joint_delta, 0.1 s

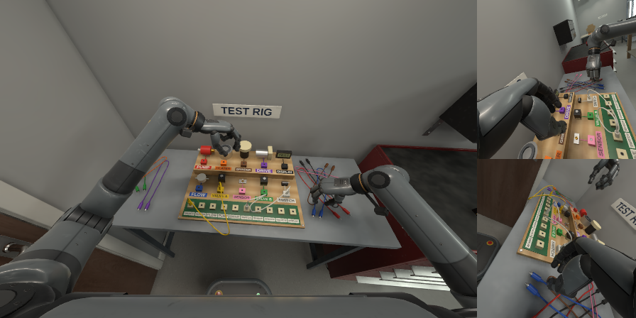R joints -16 53 6 123 81 -74 -48, 410 -319 80, 0 0 -100, 41 91 0, 21, tips 17 28 123, 25 66 124, 6 65 124, -13 40 66. L joints 34 36 -22 113 79 -76 -5, 526 30 240, -17 -31 -94, -46 86 -20, 27, tips 17 -25 123, 25 -68 125, 6 -68 125, -13 -40 67. Torso joints 750. Base. Head 0 49. Camera 129 1 642, 66 0 -75, 0 -100 0

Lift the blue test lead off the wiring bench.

R500500501500501500500501t500500500i500500500m500500500r500500500 L582508516453540436562500t500500500i500500500m500500500r500499500 B500500500
